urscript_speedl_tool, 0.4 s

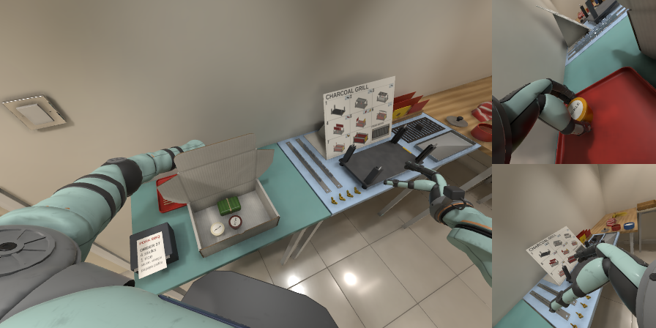R 398 398 307, -50 43 75, 83 -2 56, 81, tips 13 -10 103, 18 89 104, 3 90 105. L -81 665 552, 15 99 4, -75 14 -65, 41, tips 13 -10 105, 18 -65 106, 4 -62 106. Base. Head 16 49. Camera 690, 0 76 65, 100 0 0

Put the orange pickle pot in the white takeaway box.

speedl(in_tool([0.000, 0.000, 0.000, 0.00, 0.00, 0.00]), a=5) # right
rq_move(0) # right
set_thumb([0.000, 0.000, 0.000]) # right
set_index([0.000, 0.000, 0.000]) # right
set_middle([0.000, 0.000, 0.000]) # right
speedl(in_tool([0.000, -0.003, -0.009, 0.00, 0.00, 0.00]), a=5) # left
rq_move(173) # left
set_thumb([0.000, -0.010, -0.001]) # left
set_index([0.000, 0.009, 0.000]) # left
set_middle([0.000, 0.003, -0.002]) # left
set_base([0.000, 0.000, 0.000])
set_head([0.00, 0.00])
